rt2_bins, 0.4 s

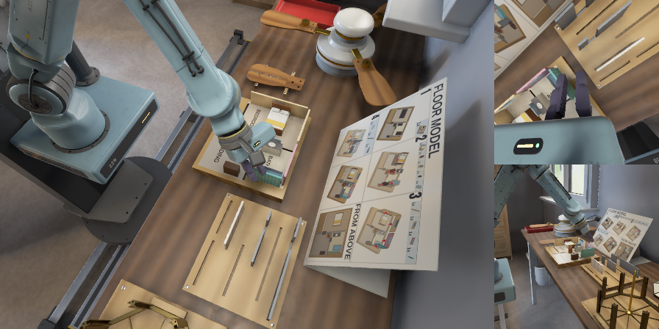R 607 -18 153, 51 -24 -82, -45 -89 -1, 14. Base. Camera 694 -287 688, -18 47 -87, 93 36 0

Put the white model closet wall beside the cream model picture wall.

0 124 109 129 129 128 69 205 128 128 128
